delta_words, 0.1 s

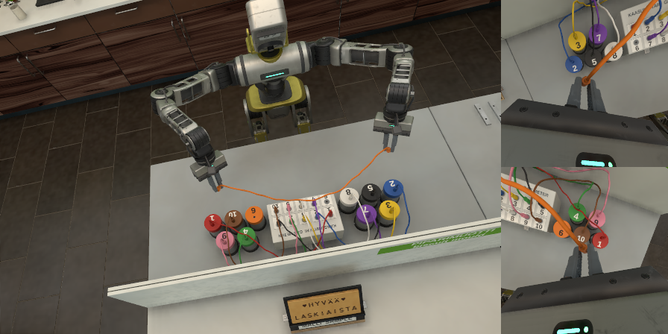R -293 1032 519, 8 93 -36, -79 -16 -59, 12. L 300 1033 619, -2 95 -32, -92 11 38, 12. Base. Camera 1351, -15 86 49, 99 17 0

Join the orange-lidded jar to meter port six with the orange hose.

R left 5 up 1 near 47 tipnear 2 cw 4 tipright 5 close 12 L left 15 up 2 near 60 tipnear 5 ccw 3 tipleft 4 close 12
